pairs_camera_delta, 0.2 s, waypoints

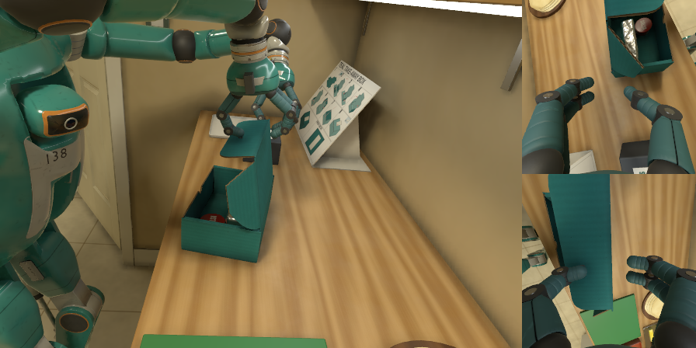R -2 -72 666, 11 82 56, 99 -3 -15, 51, tips 0 -38 131, 12 30 131, -12 30 131. L 37 -124 860, -2 99 -14, -95 3 30, 42, tips 0 30 146, 12 -29 147, -12 -29 147. Base. Camera 466, 11 -88 -46

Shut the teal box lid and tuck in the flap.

R: position x=+8 y=-8 z=-8 rotation rx=+0.1 ry=-0.6 rz=+1.3 grip=-6 thumb thumb_x=+0 thumb_y=+6 thumb_z=-1 index index_x=+0 index_y=+0 index_z=+0 middle middle_x=+0 middle_y=+1 middle_z=-1 | L: position x=+0 y=+1 z=+0 grip=-1 thumb thumb_x=+0 thumb_y=+0 thumb_z=+0 index index_x=+0 index_y=+0 index_z=+0 middle middle_x=+0 middle_y=+0 middle_z=+0 | base forward=+0 left=+0 turn_left=+0.0
